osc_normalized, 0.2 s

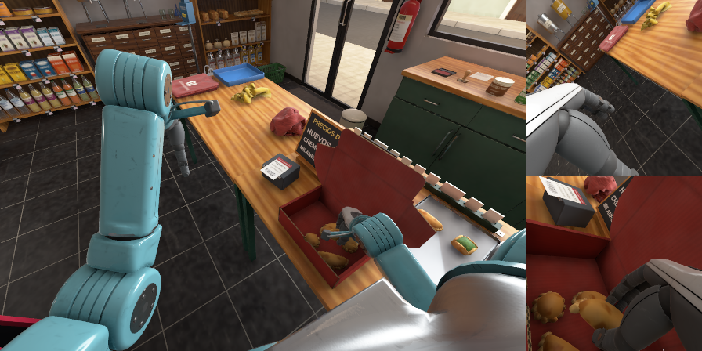R 288 -377 117, 5 3 -100, 73 -68 1, 32, tips 15 21 124, 21 67 125, 4 70 125. L 510 -26 382, 0 0 -100, -100 0 0, 96, tips 15 12 123, 21 -106 124, 4 -106 125. Base. Head -26 46. Camera 102 -35 687, 63 -30 -72, -43 -90 0

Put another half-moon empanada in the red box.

[0.294, 0.086, -0.017, -0.024, 0.011, 0.028, 0.64, 0.000, 0.000, 0.000, 0.000, 0.000, 0.000, 0.000, 0.000, 0.000, 0.000, 0.000, 0.000, 0.000, 0.000, 0.000, -1.00, 0.000, 0.000, 0.000, 0.000, 0.000, 0.000, 0.000, 0.000, 0.000, 0.000, 0.000, 0.000, 0.000, 0.000]
